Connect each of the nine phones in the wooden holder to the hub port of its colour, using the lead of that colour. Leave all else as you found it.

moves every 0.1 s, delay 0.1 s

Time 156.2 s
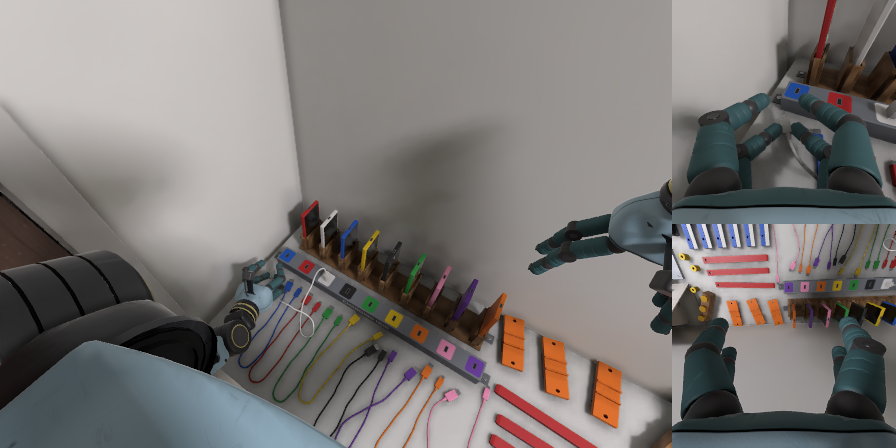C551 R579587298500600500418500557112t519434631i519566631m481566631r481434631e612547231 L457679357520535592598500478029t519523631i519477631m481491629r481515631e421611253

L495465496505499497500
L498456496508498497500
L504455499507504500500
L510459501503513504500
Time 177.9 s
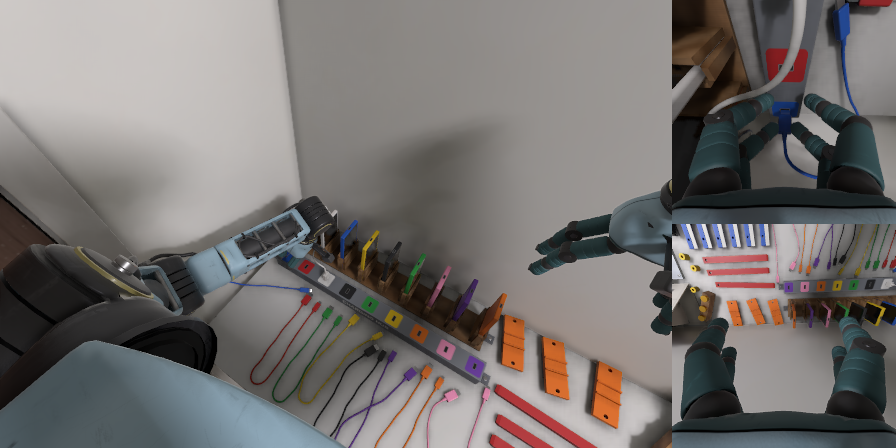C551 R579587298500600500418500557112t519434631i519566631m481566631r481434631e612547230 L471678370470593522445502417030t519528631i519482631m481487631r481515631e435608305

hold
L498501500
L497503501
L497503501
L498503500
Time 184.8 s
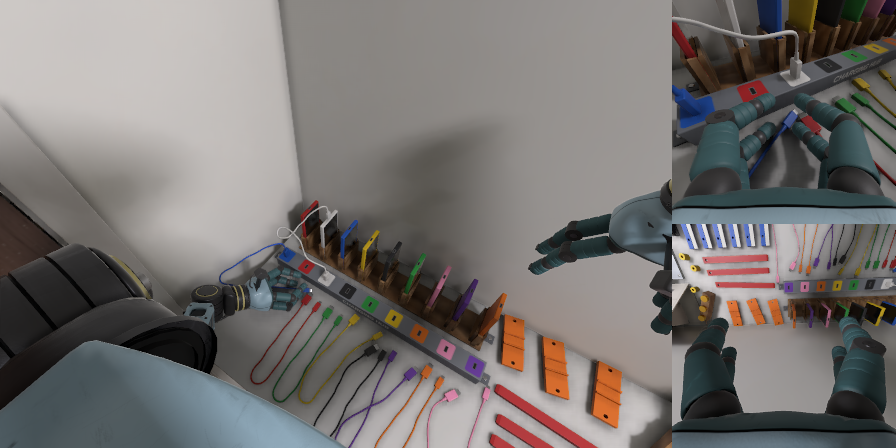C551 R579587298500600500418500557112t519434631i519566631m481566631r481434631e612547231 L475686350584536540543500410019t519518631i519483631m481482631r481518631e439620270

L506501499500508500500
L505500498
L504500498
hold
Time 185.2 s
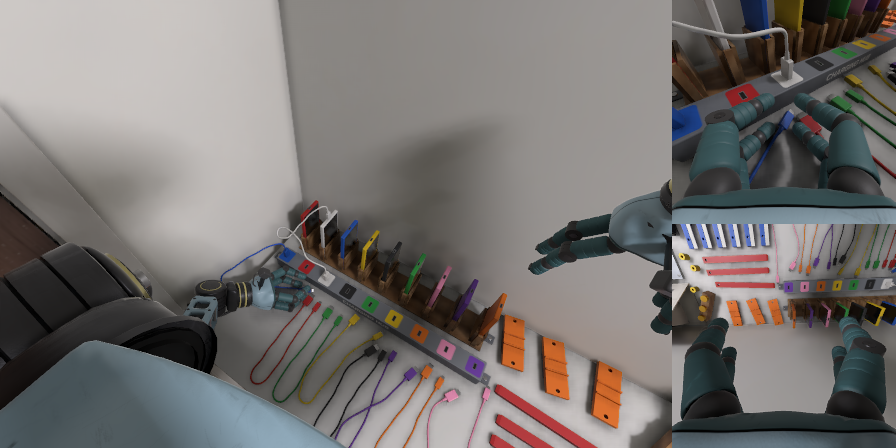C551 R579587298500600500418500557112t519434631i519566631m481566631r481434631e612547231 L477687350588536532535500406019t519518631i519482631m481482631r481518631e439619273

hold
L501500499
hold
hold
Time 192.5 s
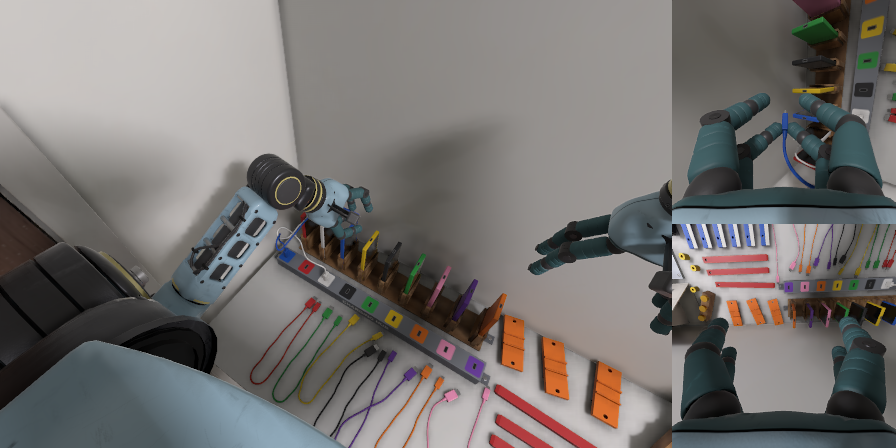C551 R579587298500600500418500557112t519434631i519566631m481566631r481434631e612547230 L510622358559576528446562444029t519523632i519478631m481492630r481511631e431613292

L501489511497532514500e511477554
L501492510497532515500
L500494510498531515500
L499496509499530516500
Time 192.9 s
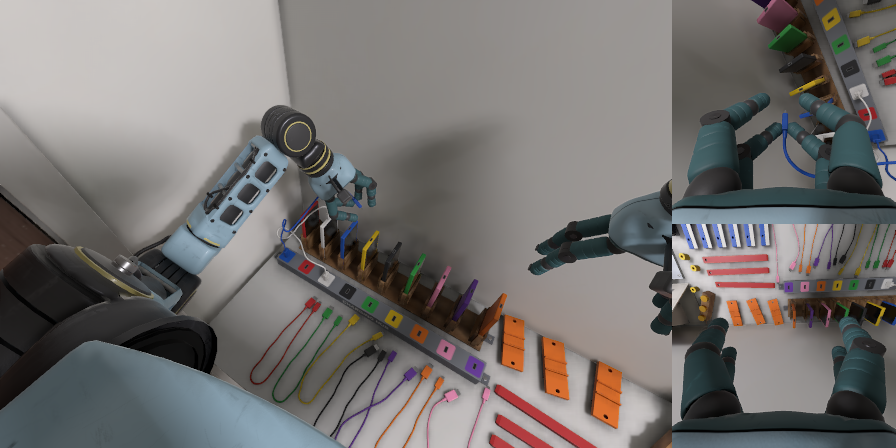C551 R579587298500600500418500557112t519434631i519566631m481566631r481434631e612547230 L511619362550587503418548469029t519523632i519478631m481492630r481511631e435604310

L499498509500530516500e516470538
L499500509502531516500e514467535
L499502509504531516500e512466532
L499506509505530515500e515472525
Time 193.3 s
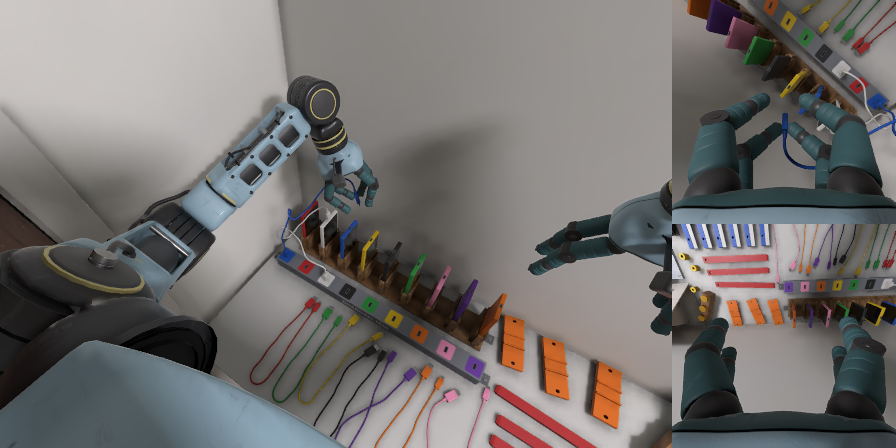C551 R579587298500600500418500557112t519434631i519566631m481566631r481434631e612547230 L510620365530595489405530504029t519523632i519478631m481492630r481511631e440594322

L499512509506530514500
L499519508507529514500
L500534506507527513500
L500547504505522512500
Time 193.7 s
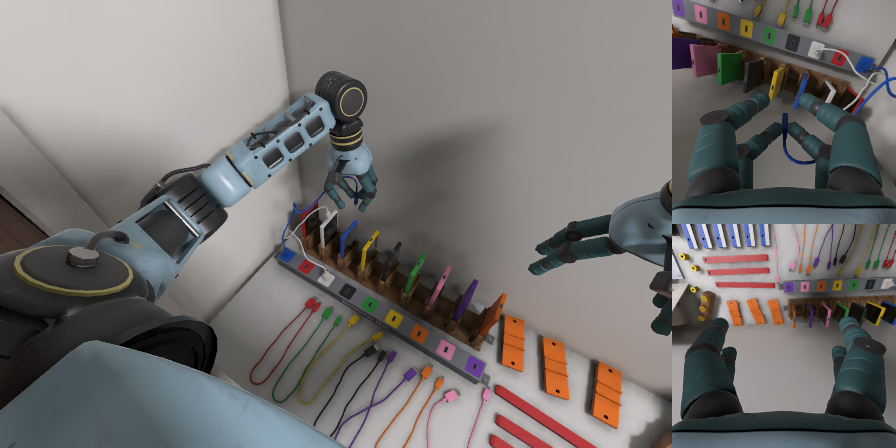C551 R579587298500600500418500557112t519434631i519566631m481566631r481434631e612547230 L509627368509599490409512540029t519523632i519478631m481492630r481511631e445588327

L500550502503516509500
L500545501502510506500
L499535500501505504500
L499526499
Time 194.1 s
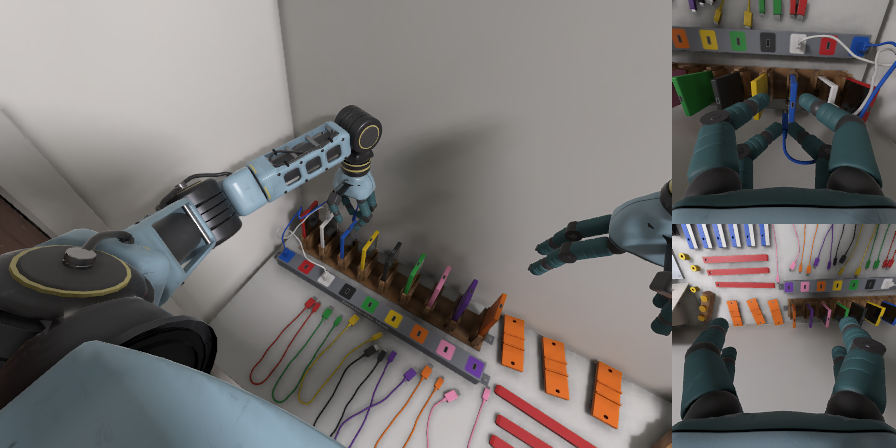C551 R579587298500600500418500557112t519434631i519566631m481566631r481434631e612547230 L509644369498600491416503554029t519523632i519478631m481492630r481511631e450591326

L499514498501501501500
L500506498
hold
L500500498500500500500
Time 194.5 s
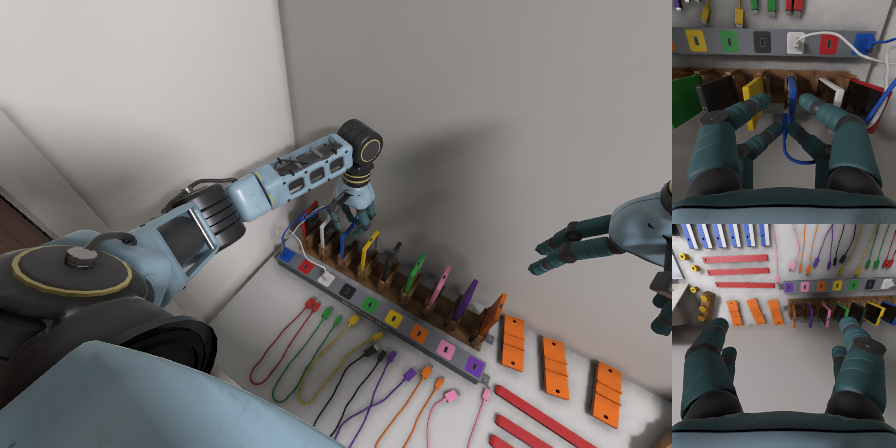C551 R579587298500600500418500557112t519434631i519566631m481566631r481434631e612547230 L509648369497600492416502555029t519523632i519478631m481492630r481511631e451592325

L500499498
L499499498501500500500
L496501498506500496500
L492503497511500492500
L489504497514500490500
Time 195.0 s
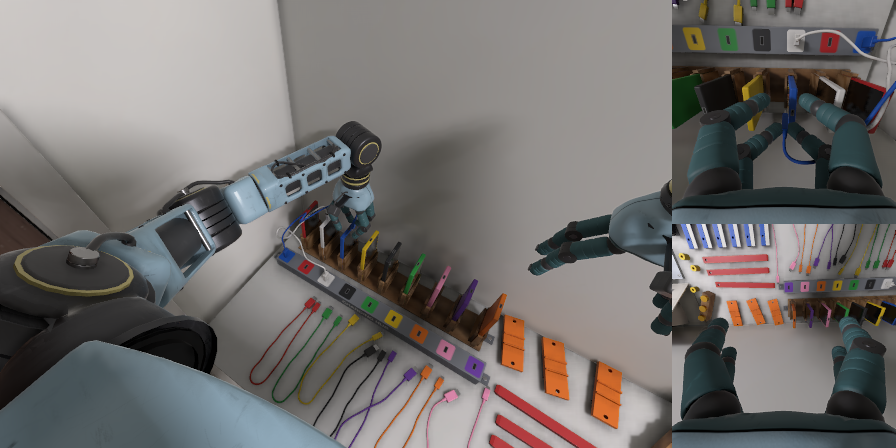C551 R579587298500600500418500557112t519434631i519566631m481566631r481434631e612547230 L508648369501600498416502555029t519523632i519478631m481492630r481511631e445593324

L489503496515500489500
L493502498510500492500
L498502500505500496500
hold
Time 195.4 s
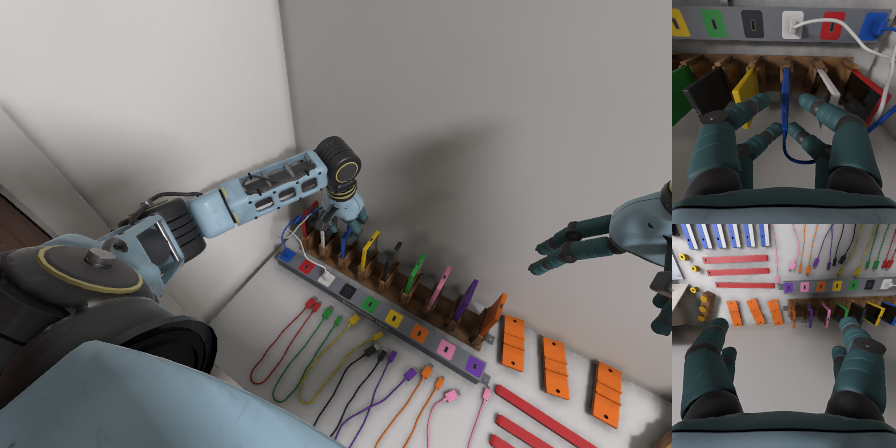C551 R579587298500600500418500557112t519434631i519566631m481566631r481434631e613547230 L506649369511599511417503555029t519523632i519478631m481492630r481511631e436594321

hold
hold
hold
hold
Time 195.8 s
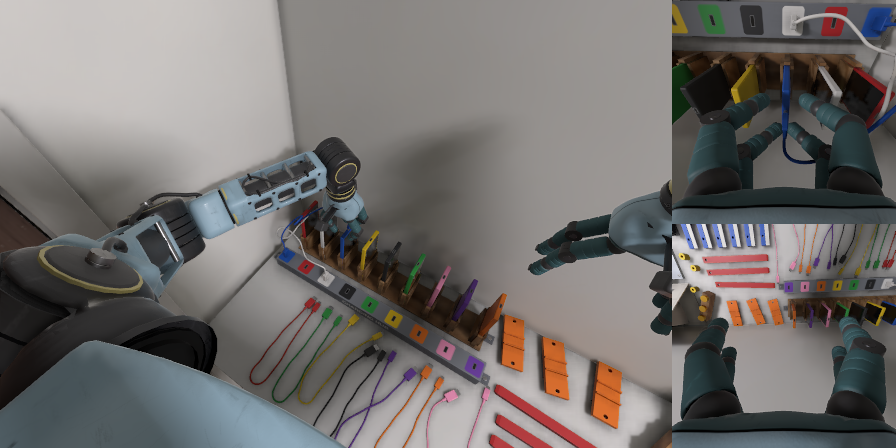C551 R579587298500600500418500557112t519434631i519566631m481566631r481434631e612547230 L506649370511599511417503555029t519523632i519478631m481492630r481511631e436594321

L499500499
L500501500
L500501500
hold
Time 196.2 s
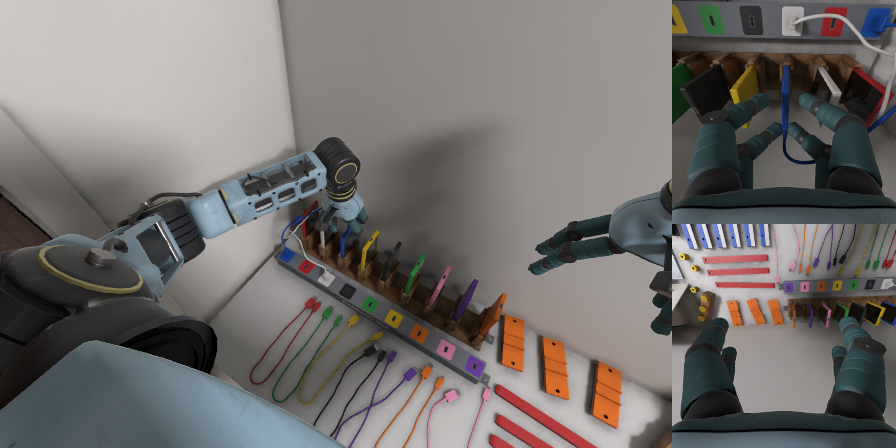C551 R579587298500600500418500557112t519434631i519566631m481566631r481434631e612547230 L506650370511599511417503555029t519523632i519478631m481492630r481511631e436594321

hold
hold
Le505506496
Le508513491
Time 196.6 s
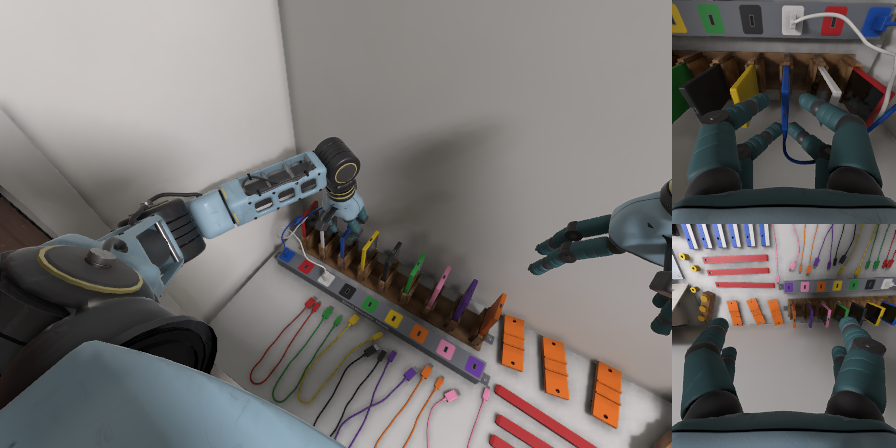C551 R579587298500600500418500557112t519434631i519566631m481566631r481434631e612547230 L506650370511599511417503555029t519523632i519478631m481492630r481511631e436595321

Le511518488
hold
hold
hold
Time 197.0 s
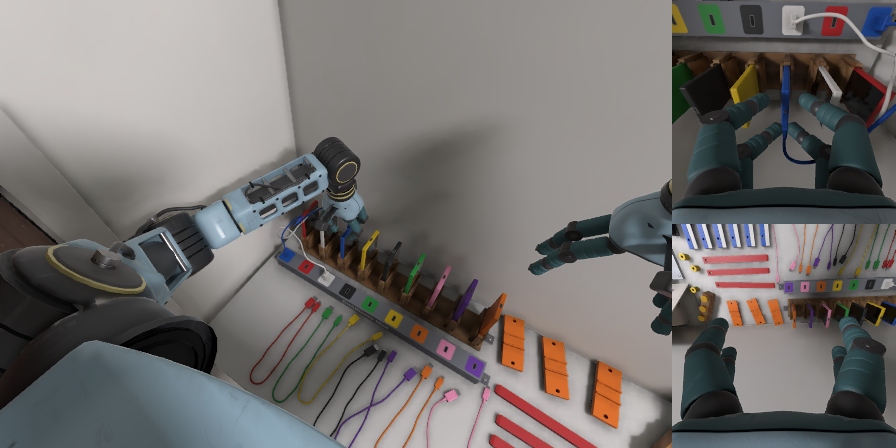C551 R579587298500600500418500557112t519434631i519566631m481566631r481434631e612547230 L506649370511599511417503555029t519523632i519478631m481492630r481511631e438599318

hold
L501502501
L502503502
L503504503
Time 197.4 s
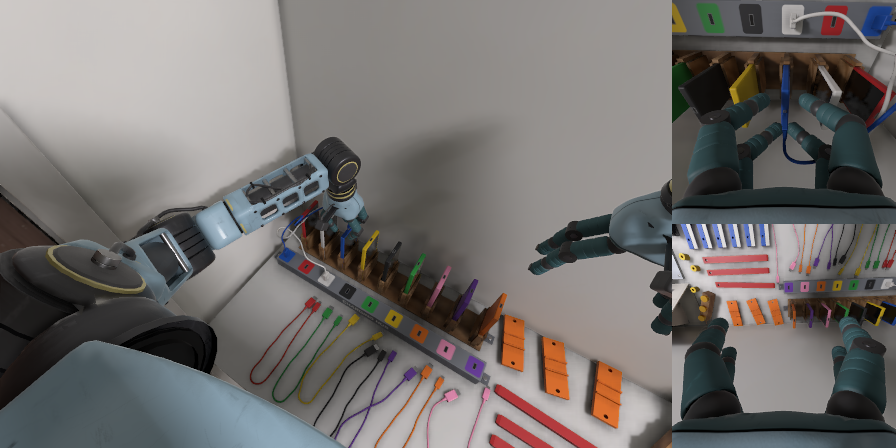C551 R579587298500600500418500557112t519434631i519566631m481566631r481434631e612547230 L506650371511599511417503555029t519523632i519478631m481492630r481511631e439599318

L502504503
hold
L500503500501500500500
L498503497505500497500
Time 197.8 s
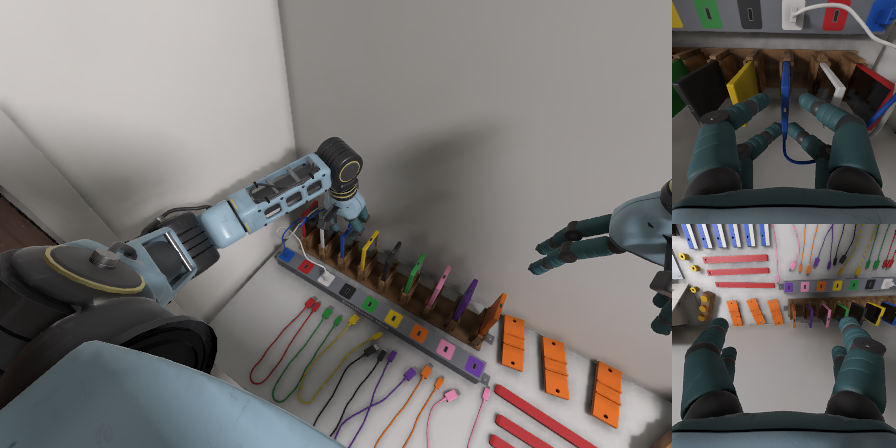C551 R579587298500600500418500557112t519434631i519566631m481566631r481434631e612547230 L507651372511599512417503555029t519523632i519478631m481492630r481511631e440599318

L496504494510500494500
L495504493513500492500e475507482
L495504492513500491500
L496504494509500494500
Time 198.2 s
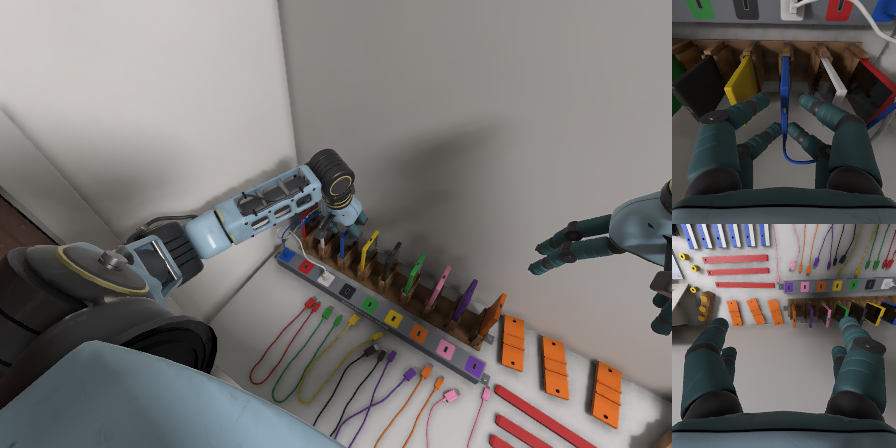C551 R579587298500600500418500557112t519434631i519566631m481566631r481434631e612547230 L506652371519595525417503555029t519523632i519478631m481492630r481510631e432601313

hold
hold
hold
hold
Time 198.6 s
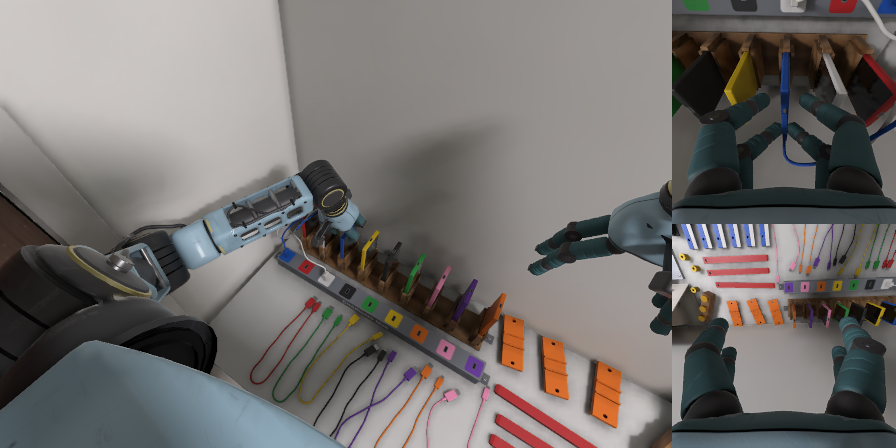C551 R579587298500600500418500558112t519434631i519566631m481566631r481434631e612547231 L506652370522593529417502555029t519523632i519478631m481492630r481510631e430601312

hold
L498504496
L498505495500500501500
L498508495
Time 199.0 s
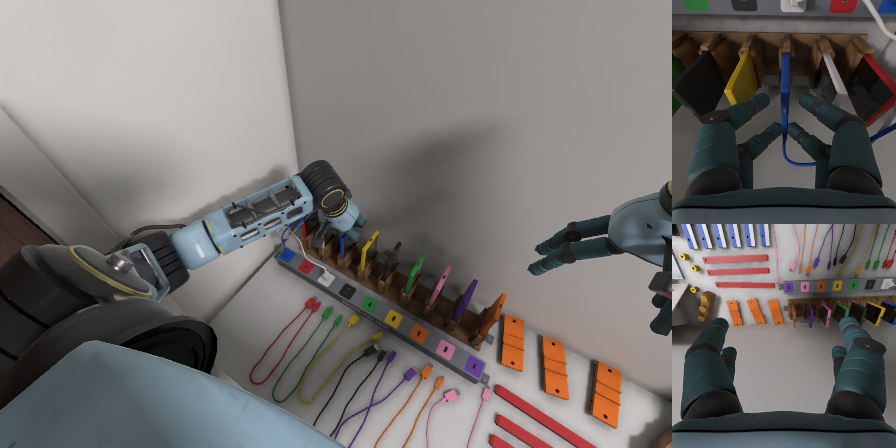C551 R579587298500600500418500557112t519434631i519566631m481566631r481434631e612547231 L506652370522593529417502555029t519523632i519478631m481492630r481510630e430601311

L498511495500500502500
L498512497
L498511497
L498508497
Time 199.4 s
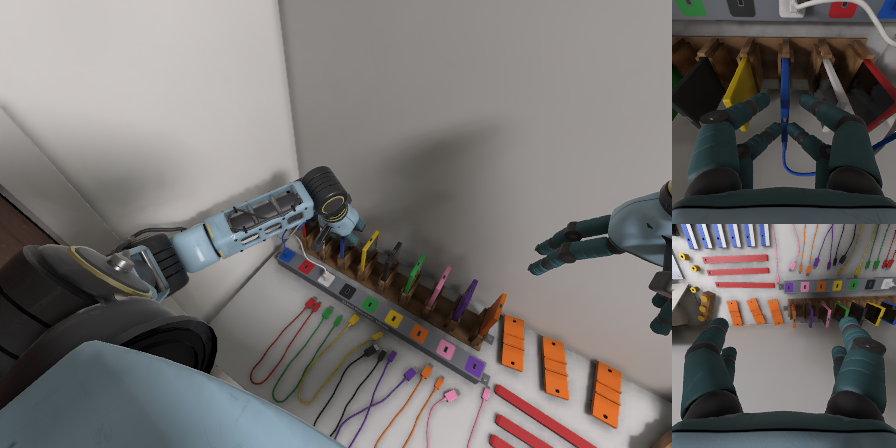C551 R579587298500600500418500557112t519434631i519566631m481566631r481434631e612547231 L506655369521593530417501555029t519523632i519478631m481492630r481510630e430602311

L498506496
L498505497
L499504499
L500501499
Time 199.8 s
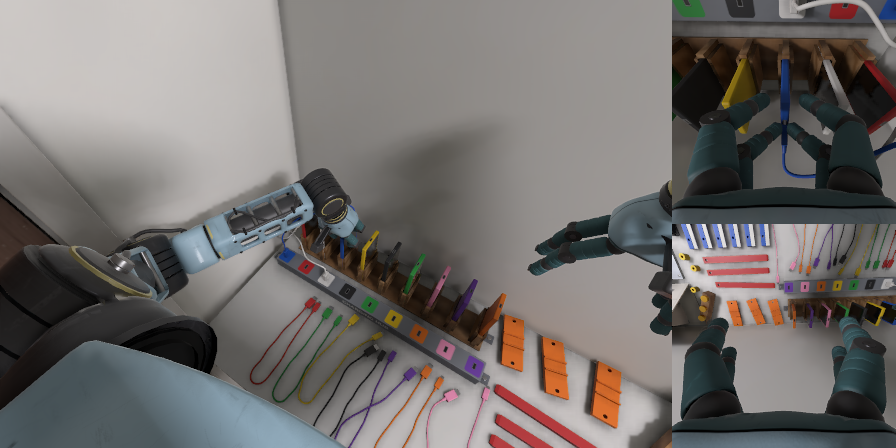C551 R579587298500600500418500557112t519434631i519566631m481566631r481434631e612547231 L506655369521593530417501555029t519523632i519478631m481492630r481510630e430602311

L500497498
L499497498
hold
hold
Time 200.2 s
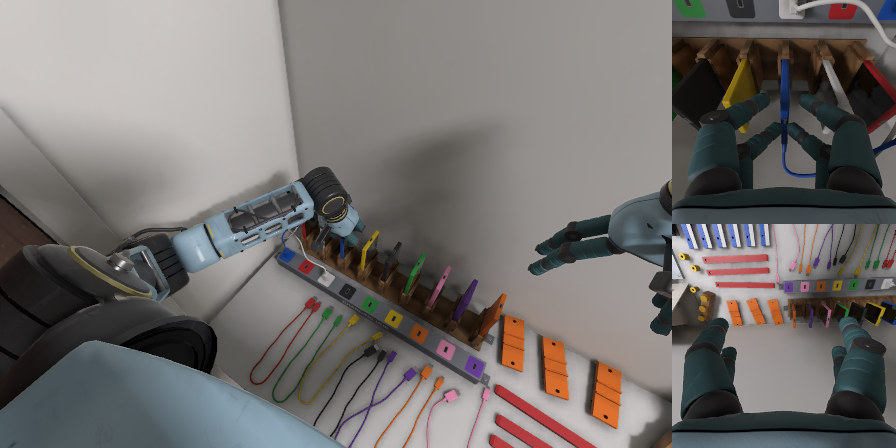C551 R579587298500600500418500557112t519434631i519566631m481566631r481434631e612547230 L506654369521593529417501555029t519523632i519478631m481491631r481510630e430602310

hold
L500499499502500499500
L501500500504500498500
L501500500506500497500
